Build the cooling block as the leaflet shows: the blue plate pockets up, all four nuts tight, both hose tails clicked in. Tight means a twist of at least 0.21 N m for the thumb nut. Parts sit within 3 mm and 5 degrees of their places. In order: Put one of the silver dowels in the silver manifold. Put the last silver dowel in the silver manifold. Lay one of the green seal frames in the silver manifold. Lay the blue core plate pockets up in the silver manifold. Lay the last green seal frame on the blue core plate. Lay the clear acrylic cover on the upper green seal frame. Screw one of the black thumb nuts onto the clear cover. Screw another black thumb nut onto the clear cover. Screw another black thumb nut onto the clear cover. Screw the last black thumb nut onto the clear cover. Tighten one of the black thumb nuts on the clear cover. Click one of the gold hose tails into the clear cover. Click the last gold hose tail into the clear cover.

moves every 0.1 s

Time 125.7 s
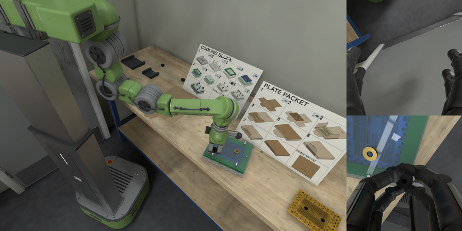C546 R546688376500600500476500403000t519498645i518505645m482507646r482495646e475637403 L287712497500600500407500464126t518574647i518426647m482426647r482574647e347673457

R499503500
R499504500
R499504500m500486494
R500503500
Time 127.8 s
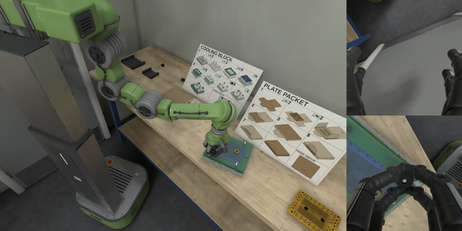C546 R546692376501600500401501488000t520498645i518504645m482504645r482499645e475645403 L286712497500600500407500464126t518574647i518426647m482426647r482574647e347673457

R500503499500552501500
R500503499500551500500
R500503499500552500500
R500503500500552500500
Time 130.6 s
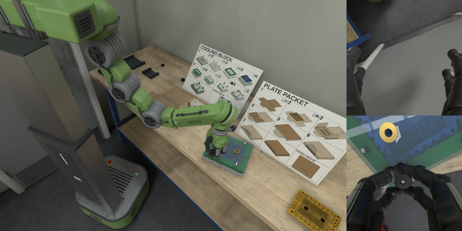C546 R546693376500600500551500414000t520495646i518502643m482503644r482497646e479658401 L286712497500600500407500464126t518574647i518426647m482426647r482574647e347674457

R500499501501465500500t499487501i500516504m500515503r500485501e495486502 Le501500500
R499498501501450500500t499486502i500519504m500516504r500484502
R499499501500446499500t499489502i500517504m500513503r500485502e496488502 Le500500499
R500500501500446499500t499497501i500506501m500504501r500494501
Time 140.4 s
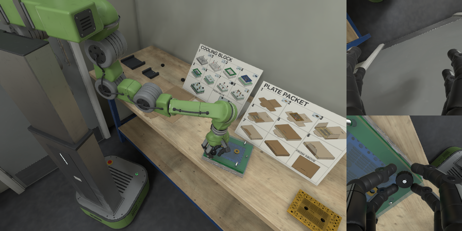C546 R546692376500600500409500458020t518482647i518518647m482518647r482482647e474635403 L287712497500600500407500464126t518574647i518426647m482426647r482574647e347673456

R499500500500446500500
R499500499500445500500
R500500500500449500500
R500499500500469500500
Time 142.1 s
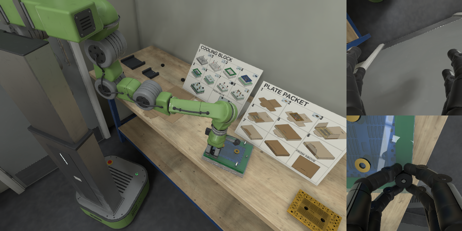C546 R545692376500600500446500416001t519490647i518507647m482509648r482491648e474633403 L287712497500600500407500464126t518574647i518426647m482426647r482574647e347673456

R500500500500555499500t500516493i500482490m500480489r500520489
R500499499500554500500t500518491i500477487m500475486r500525486e501506500
R500499499500554500500m500478488
R500498499500555500500
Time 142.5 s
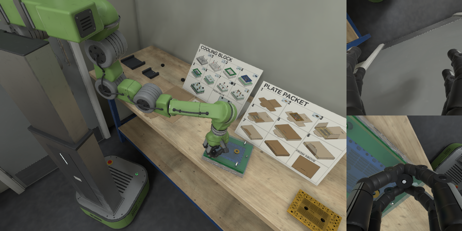C546 R545692376500600500401500484000t519495646i518506645m482505645r482494645e473637403 L287712497500600500407500464126t518574647i518426647m482426647r482574647e347673456

R500498499500555500500r500522488
R500498499500554500500
R500498499500554500500i500480489
R500498499500554500500m500480489
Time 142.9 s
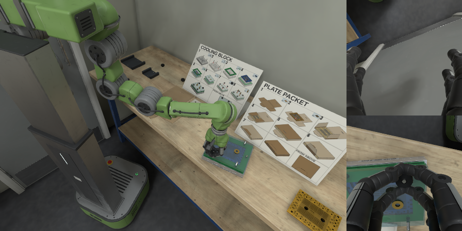C546 R545692376500600500422500562000t520497645i518504645m482504645r482498644e474641403 L287712497500600500407500464126t518574647i518426647m482426647r482574647e347673456

R500498499500555500500
R500498499500555500500
R500499499500554500500i500479488
R500499499500554500500t499513493e502505499
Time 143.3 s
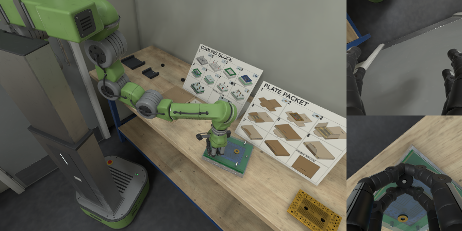C546 R545692376500600500493500600000t520497645i518504645m482504645r482498644e475645403 L287712497500600500407500464126t518574647i518426647m482426647r482574647e347673456

R500498499500552500500
R500499499500539500500
R500499499500526500500
R500498499500520500500t499514493r500519489
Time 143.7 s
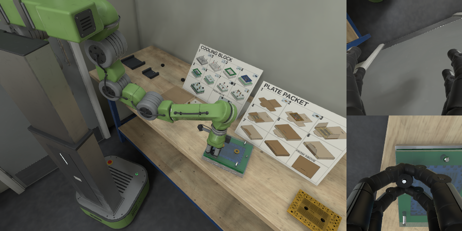C546 R546692376500600500551500586000t520497645i518504645m482503645r482497644e475647403 L287712497500600500407500464126t518574647i518426647m482426647r482574647e347673456

R499498499500518500500
R500499499500517500500m500480488
R500499499500517500500i500478488m500479488r500520489
R499499499500518500500
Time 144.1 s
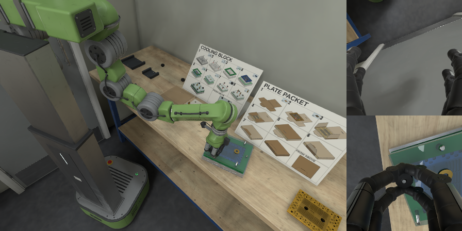C546 R546692376500600500573500569000t520497645i518504645m482503645r482497645e476648402 L287712497500600500407500464126t518574647i518426647m482426647r482574647e347673456

R499499499500518500500
R500499499500518500500r500521488
R500499499500518500500t498514492
R499499499500518500500
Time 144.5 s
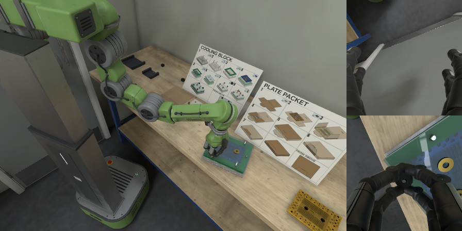C546 R546692376500600500589500546000t520498645i518504646m482503645r482497646e476649402 L287712497500600500407500464126t518574647i518426647m482426647r482574647e347673456

R499499499500518500500t498512494i500481490m500483491r500518490
R500499499500518500500t499511494i500483491m500485492r500516491
R499499499500517500500t499512494i500480490m500482491r500518490
R499499499500518500500t499514492i500478488m500480489r500520488
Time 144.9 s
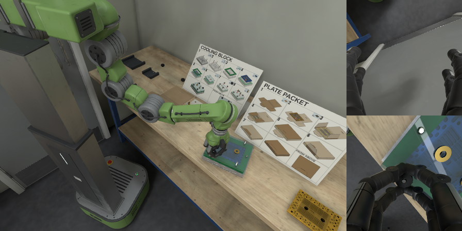C546 R546692376499600500598501520000t520497646i518505646m482503645r482497645e476650402 L287712497500600500407500464126t518574647i518426647m482426647r482574647e347673456

R499499499500518500500t499512493i500480489m500482490r500518490
R499499499500518500500t499511494i500482490m500484491r500516491
R499499499500520500500t498513493i500480489m500482490r500518490
R499499499500533500500t498514492i500478487m500480488r500521488
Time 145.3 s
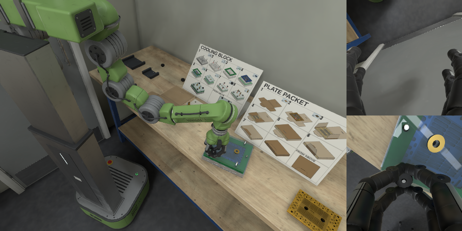C546 R546692376499600500600501491000t520497645i518504646m482503645r482497645e477651402 L287712497500600500407500464126t518574647i518426647m482426647r482574647e347673456

R499499499500547499500t498515492i500477487m500479488
R499499499500553499500r500522487
R499499500500551500500
R499499500500531500500
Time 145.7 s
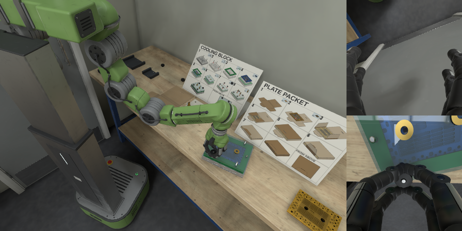C546 R545692376500600500567500426000t520497646i518504646m482502645r482496646e477654402 L287712497500600500407500464126t518574647i518426647m482426647r482574647e347673456

R500499500500510500500
R500499500500502500500t499513493i500481489m500483490r500519490
Rt499512494i500483491m500486492r500517491
Rt499513493i500481490m500484491r500518490
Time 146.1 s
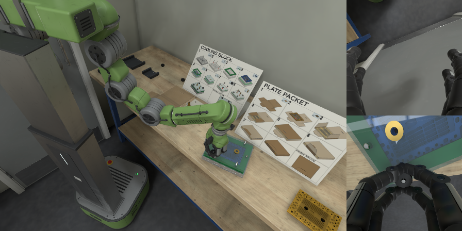C546 R545692376500600500559500420000t520497646i518504646m482502645r482496646e478655402 L287712497500600500407500464126t518574647i518426647m482426647r482574647e347673456

Rt499510495i500485492m500488493r500515492
Rt499504497i500491495m500494496r500508495
R499498500500496500500t499493500i500504499m500507500r500496499
R499498500500477500500t499486501i500513501m500515502r500487501
R500498500500456500500t499484501i500514501m500517502r500485501e498490501 Le500501500
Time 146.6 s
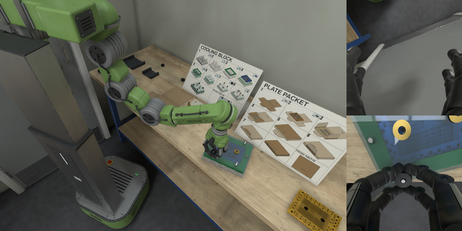C546 R546692376500600500577500436006t519489646i518510646m482509645r482490646e477654402 L287712497500600500407500464126t518574647i518426647m482426647r482574647e347673456

R499498500500447500500t499486501i500514501m500517502r500486501
R498499500500445500500t499494501i500507501m500507501r500492501
R499500500500445500500t499500500i500502500m500501500r500498500
R500500500500445500500t500502500i500499500r500501500
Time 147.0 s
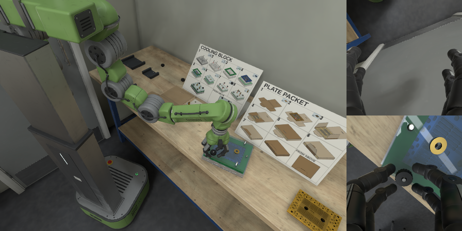C546 R546692376500600500599500515023t518480647i518520647m482519647r482480646e476650402 L287712497500600500407500464126t518574647i518426647m482426647r482574647e347673457

R500500500500446500500r500502500
R499500500500446500500m500499500
R499500500500446500500
R499499500500445500500
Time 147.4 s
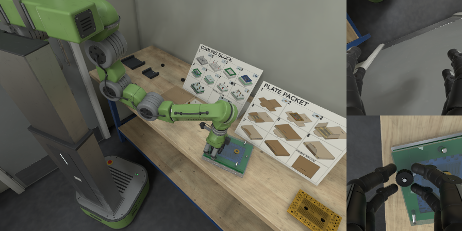C546 R546692376500600500555500583021t519481647i518519647m482518646r482481647e476647402 L287712497500600500407500464126t518574647i518426647m482426647r482574647e347673457

R499499500500445500500
R499500500500446500500
R500500500500446500500e498489501 Le500501500
R499500500500446500500
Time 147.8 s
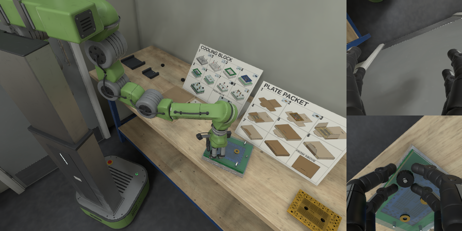C546 R546692376500600500476500597021t519481647i518519647m482518646r482482647e475643403 L287712497500600500407500464126t518574647i518426647m482426647r482574647e347673457

R499499500500445500500
R499499500499445500500
R500499500500445500500
R500499500500446500500
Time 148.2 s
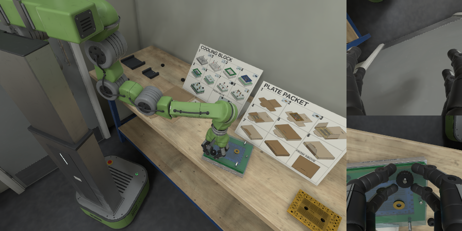C546 R546692376500600500411500546021t519481647i518519647m482518646r482482647e474639403 L287712497500600500407500464126t518574647i518426647m482426647r482574647e347673457

R500500500500446499500
R499500500500446500500
R499499500500445500500
R499499500500445500500
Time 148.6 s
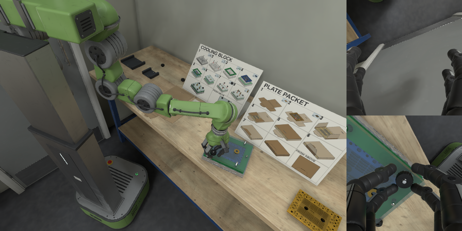C546 R546692376500600500406500466021t519481647i518519647m482518646r482482647e474636403 L287712497500600500407500464126t518574647i518426647m482426647r482574647e347673457

R499500500500445500500e499490500
R500500500500446500500
R500500500500446500500
R499499500501449500500
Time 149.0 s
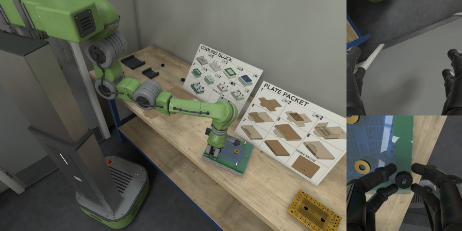C546 R546692376500600500462500408021t519481647i518519647m482518646r482482647e474632403 L287712497500600500407500464126t518574647i518426647m482426647r482574647e347673456

R499499500501468500500
hold
R500499500500499499500
hold
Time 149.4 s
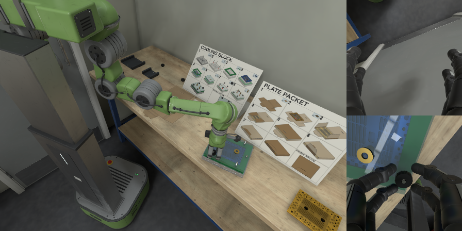C546 R546692376500600501479501402021t519481647i518519647m482518646r482482647e474631403 L287712497500600500407500464126t518574647i518426647m482426647r482574647e347673456

hold
Rt500503500i500497500m500498500r500503500
Rt500505500i500495500m500495500r500505500
Rt500505500
Rt500505500i500495500m500495500r500505500
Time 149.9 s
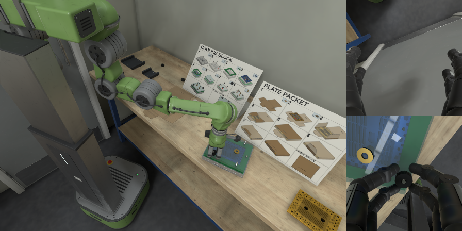C546 R546692376500600501479501402012t519486647i518514647m482514646r482486647e473631403 L287712497500600500407500464126t518574647i518426647m482426647r482574647e347673456

Rt500505500i500495500m500495500r500505500
Rt500505500i500495500m500495500r500505500
Rt500505500i500495500m500495500r500505500
Rt500505500i500495500m500495500r500506500
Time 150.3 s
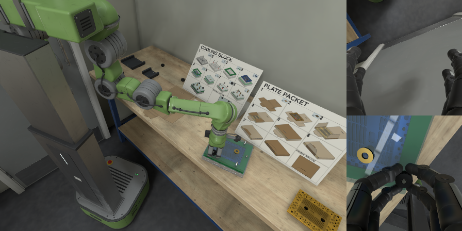C546 R546692376500600501479501402002t519492647i518509647m482510647r482489647e473631403 L287712497500600500407500464126t518574647i518426647m482426647r482574647e347673456

R499500499500504500500t500501500i500495500m500500499r500506500
R499500499500523500500t500503498i500496498m500495497r500506497
R499500500500543500500t500509495i500487493m500486493r500515492
R500500500500552500500t500516492i500480488m500477489r500522487
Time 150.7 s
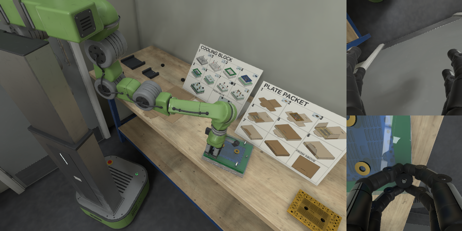C546 R545692376500600500439501421000t519495645i518504645m482507645r482494646e473633403 L287712497500600500407500464126t518574647i518426647m482426647r482574647e347673456

R500499499500554500500t500517491i500478487m500476488r500523487
R500498499500555500500m500479489e501506500
R501498499500555500500
R501498499500555500500
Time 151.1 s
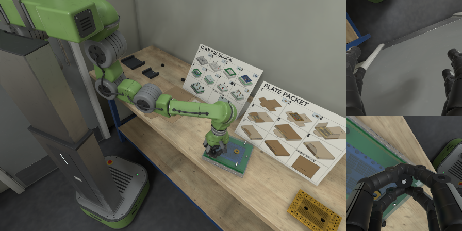C546 R545693376500600500400500492000t520497645i518504644m482503645r482497644e473636403 L287712497500600500407500464126t518574647i518426647m482426647r482574647e347673456

R500498499499555500500i500480489
R500498499499555500500
R500498499500555500500
R500498498500555500500
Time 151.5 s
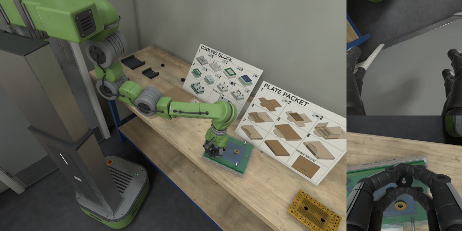C546 R545693376500600500427500568000t520497644i518504645m482503645r482498644e474641403 L287712497500600500407500464126t518574647i518426647m482426647r482574647e347673457

R500499498500554500500
R500499498500555500500e502505499
R500498499500555500500
R500499499500555500500
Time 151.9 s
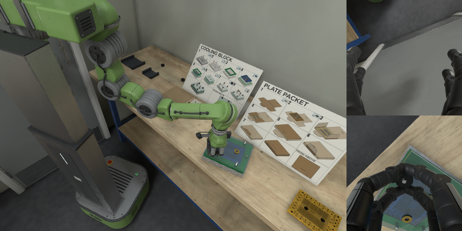C546 R545693376500600500502500600000t520497644i518504645m482504645r482498644e475644403 L287712497500600500407500464126t518574647i518426647m482426647r482574647e347673457

R500499499500552500500
R499498499500539500500
R499499499500526500500
R500499499500519500500
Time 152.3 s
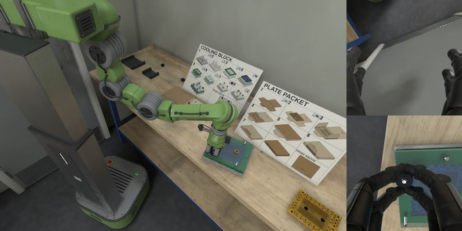C546 R546693376499600500553500585000t520497644i518504645m482503645r482498644e475646402 L287712497500600500407500464126t518574647i518426647m482426647r482574647e347673457

R499498499499518500500
R499498499499518500500
R500499499500518500500
R500499499500518499500t498510495i500482490m500483491r500515492
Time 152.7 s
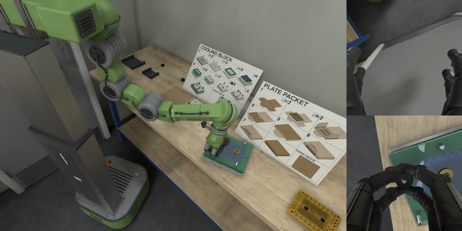C546 R546693376499600500574501567000t520497644i518504645m482503645r482498644e476648402 L287712497500600500407500464126t518574647i518426647m482426647r482574647e347673457

R499499499500517499500t498512494i500480488m500481489r500518490
R499499499500518500500t498513493i500479487r500519489
R500499499500518500500t499512494i500481489m500482490r500517490
R500499499500518500500t499513493i500479488m500480488r500519489
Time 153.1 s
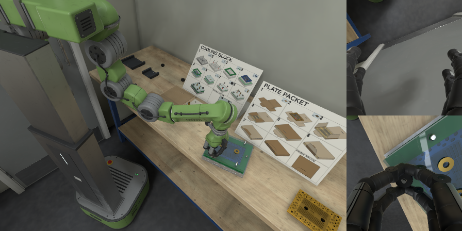C546 R546693376500600500590500544000t520497645i518504645m482503645r482497644e476649402 L287712497500600500407500464126t518574647i518426647m482426647r482574647e347673457

R499499499500520500500
R499499499500533500500
R500499499500547500500t499512494i500481490m500482491r500517491
R500499499500554500500t499513493i500479488m500480489r500519489
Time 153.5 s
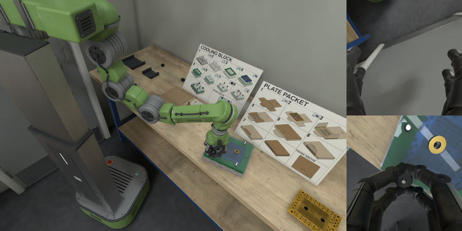C546 R546693376499600500599501488000t520497645i518504645m482503645r482497645e477651402 L287712497500600500407500464126t518574647i518426647m482426647r482574647e347673457

R499499499500554500500
R499499499500554500500t498514492m500480488
R499499500500551500500r500520488e501504500
R499499500500532500500
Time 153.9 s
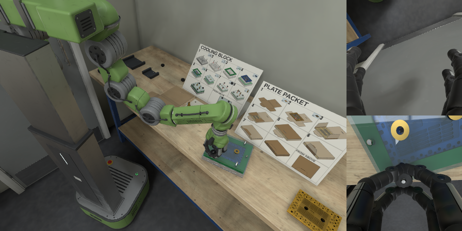C546 R545693376499600500564501423000t520497645i518504645m482502645r482496645e477654402 L287712497500600500407500464126t518574647i518426647m482426647r482574647e347673457

Ri500478488
Rt499512494i500481490m500484491r500518490
Rt499510496i500485493m500488494r500514493
Rt499509496
Rt499503497i500492495m500494496r500508495
